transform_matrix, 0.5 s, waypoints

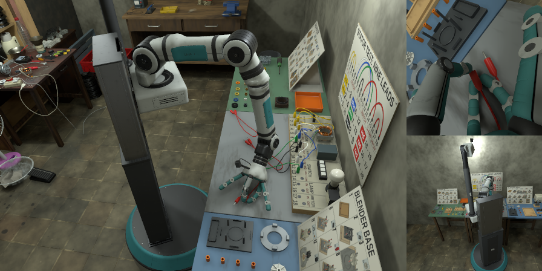R 291 -413 24, -59 -52 -62, 47 41 -78, 20, tips 0 -19 145, 101 -33 138, 11 13 144, -11 13 144, -102 -34 138. Base. Camera -13 -1097 1017, 17 74 -66, 96 -28 -7
matrix: -0.661 0.467 -0.588 0.291 0.750 0.410 -0.518 -0.413 -0.001 -0.783 -0.621 0.024; gripper: 0.020; thumb: 0.000 -0.019 0.145; index: 0.101 -0.033 0.138; middle: 0.011 0.013 0.144; ring: -0.011 0.013 0.144; little: -0.102 -0.034 0.138
base: 0.000 0.000 0.000

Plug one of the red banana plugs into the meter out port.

matrix: -0.661 0.464 -0.589 0.290 0.750 0.409 -0.519 -0.414 0.000 -0.785 -0.619 0.023; gripper: 0.019; thumb: 0.000 -0.017 0.146; index: 0.112 -0.036 0.129; middle: 0.010 0.014 0.146; ring: -0.010 0.014 0.147; little: -0.113 -0.037 0.129
